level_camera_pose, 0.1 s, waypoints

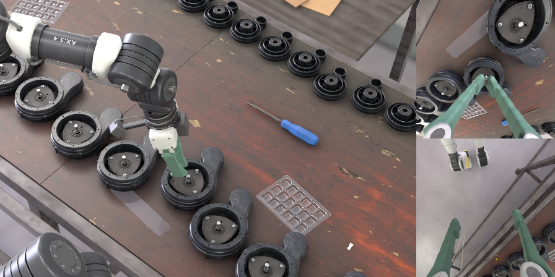R -129 1045 416, 0 100 0, -12 0 99, 124. L -27 1162 896, 20 98 0, 3 0 100, 7. Camera 1241, 2 77 64, 100 -3 0
R468761354500600500488500599124 L493790474520598500503500600007

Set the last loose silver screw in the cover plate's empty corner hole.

R468762354 L492791474519598499503500600007
